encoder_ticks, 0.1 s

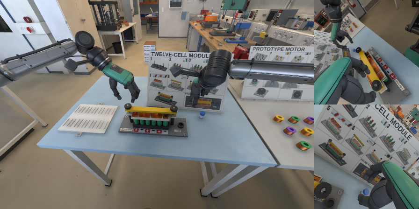R joints 111 44 -101 113 61 -77 81, 529 -108 138, 1 -1 -100, 99 -11 1, 37, tips 15 22 124, 24 74 126, 6 73 125, -10 40 66, -22 39 60. L joints 97 56 -81 93 121 -78 -59, 491 176 163, 1 0 -100, 7 100 0, 44, tips 16 -18 124, 24 -76 126, 6 -76 125, -10 -40 66, -22 -39 59. Torso joints 241. Base. Head 6 35. Camera 144 9 450, 74 8 -67, 10 -99 -1
3314,2544,894,3335,2745,1176,2968,37,15,22,124,24,74,126,6,73,125,-10,40,66,-22,39,60,3150,2688,1121,3103,3426,1159,1376,44,16,-18,124,24,-76,126,6,-76,125,-10,-40,66,-22,-39,59,241,0,0,2048,2115,2442

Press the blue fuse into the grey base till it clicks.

3304,2613,871,3330,2747,1287,2826,37,15,21,124,24,72,125,6,72,125,-10,40,67,-21,39,60,3149,2688,1120,3102,3426,1160,1375,44,15,-18,124,24,-77,126,6,-76,125,-10,-40,66,-21,-40,59,242,0,0,2048,2115,2440
